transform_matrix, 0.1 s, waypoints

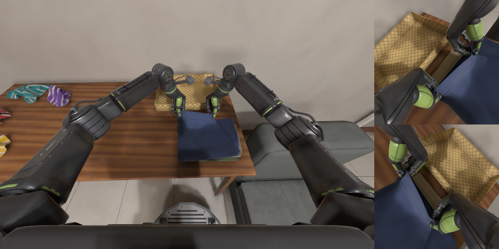R 554 -122 852, -48 0 -88, 80 40 -44, 1, tips 13 30 126, 20 46 118, 5 45 113, -13 57 122, -28 49 109. L 550 30 856, -48 -5 -87, -83 35 44, 0, tips 13 -40 123, 22 -50 126, 3 -49 127, -13 -47 121, -28 -49 109. Base. Head 0 52. Camera 99 -1 1352, 61 0 -79, 0 -100 0
right matrix: -0.354 0.801 -0.483 0.554 0.915 0.404 0.000 -0.122 0.195 -0.442 -0.875 0.852; gripper: 0.001; thumb: 0.013 0.030 0.126; index: 0.020 0.046 0.118; middle: 0.005 0.045 0.113; ring: -0.013 0.057 0.122; little: -0.028 0.049 0.109
left matrix: -0.284 -0.829 -0.482 0.550 -0.935 0.351 -0.053 0.030 0.213 0.436 -0.874 0.856; gripper: 0.000; thumb: 0.013 -0.040 0.123; index: 0.022 -0.050 0.126; middle: 0.003 -0.049 0.127; ring: -0.013 -0.047 0.121; little: -0.028 -0.049 0.109
base: 0.000 0.000 0.000
head: 0.000 0.906

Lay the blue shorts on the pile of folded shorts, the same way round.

right matrix: -0.356 0.807 -0.471 0.572 0.915 0.403 -0.002 -0.122 0.188 -0.432 -0.882 0.843; gripper: 0.000; thumb: 0.013 0.044 0.123; index: 0.020 0.042 0.117; middle: 0.005 0.040 0.111; little: -0.028 0.050 0.109
left matrix: -0.273 -0.820 -0.503 0.562 -0.936 0.347 -0.056 0.031 0.221 0.456 -0.862 0.845; thumb: 0.022 -0.078 0.099; index: 0.017 -0.023 0.110; middle: 0.006 -0.034 0.117; ring: -0.013 -0.047 0.122; little: -0.028 -0.050 0.109
head: 0.002 0.905
